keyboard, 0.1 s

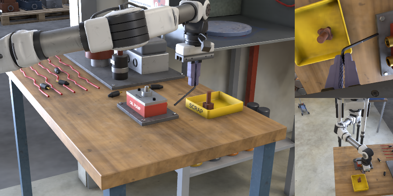R 146 440 1298, 0 100 0, -88 0 -48, 5. Base. Camera 528, 0 36 93, 100 -1 0

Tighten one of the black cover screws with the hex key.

> a6 f5 s3 z2
